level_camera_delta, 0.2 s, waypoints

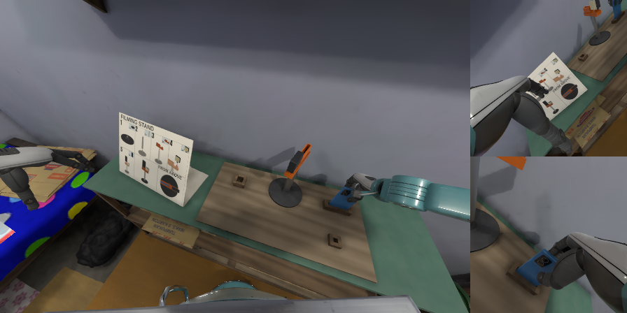R 421 517 295, -1 100 0, 32 0 95, 23, tips 15 28 124, 21 65 124, 4 67 125. L -413 319 209, 1 100 0, -46 1 -89, 96, tips 15 12 123, 21 -106 124, 4 -106 125. Base. Camera 641, 0 73 69, 100 0 0

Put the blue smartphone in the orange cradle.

R500500500500500500489t501511498i500493499m500496499 L500500500
